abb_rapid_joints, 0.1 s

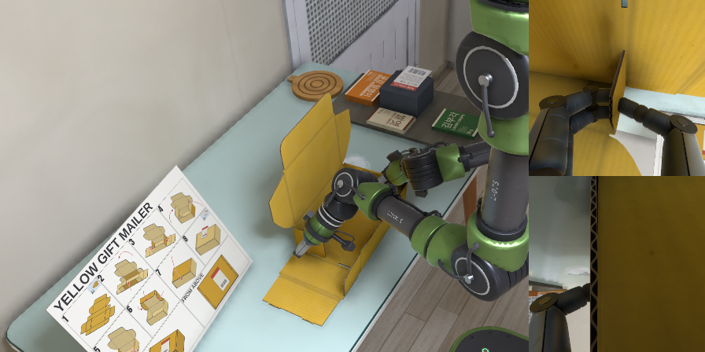R joints -35 -12 89 -58 -78 -24, 476 -120 40, 72 2 -70, -1 100 2, 4, tips 0 -10 124, 12 11 128, -12 12 127. L joints -21 -6 91 -40 -71 -52, 521 123 45, 52 -20 -83, 11 98 -17, 0, tips 0 8 128, 12 -6 129, -12 -6 130. Torso joints 681. Base. Camera -86 919 1114, 50 -57 -65, -82 -56 -14
T_ROB_R: MoveAbsJ [-35.3,-11.5,89.2,-58.2,-78.3,-23.8], vmax, fine, tool0;
T_ROB_R: g_MoveTo 4.3;
T_ROB_R: Set_thumb [0.0,-9.8,123.7];
T_ROB_R: Set_index [11.5,11.3,127.7];
T_ROB_R: Set_middle [-11.5,11.9,126.9];
T_ROB_L: MoveAbsJ [-21.0,-5.6,91.4,-40.1,-71.3,-52.4], vmax, fine, tool0;
T_ROB_L: g_MoveTo 0.0;
T_ROB_L: Set_thumb [0.0,7.9,128.3];
T_ROB_L: Set_index [11.5,-6.4,128.7];
T_ROB_L: Set_middle [-11.5,-5.7,129.6];
Set_torso [681.4];
Set_base [0.0,0.0,0.0];

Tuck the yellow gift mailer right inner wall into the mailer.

T_ROB_R: MoveAbsJ [-35.2,-11.1,88.1,-58.2,-78.1,-23.3], vmax, fine, tool0;
T_ROB_R: g_MoveTo 0.0;
T_ROB_R: Set_thumb [0.0,-5.4,123.4];
T_ROB_R: Set_index [11.5,7.7,127.1];
T_ROB_R: Set_middle [-11.5,2.8,124.4];
T_ROB_L: MoveAbsJ [-20.9,-5.5,91.3,-39.9,-71.3,-52.5], vmax, fine, tool0;
T_ROB_L: Set_thumb [0.0,-3.4,122.8];
T_ROB_L: Set_index [11.5,8.5,116.6];
T_ROB_L: Set_middle [-11.5,6.4,120.7];
Set_base [-0.1,0.1,0.0];
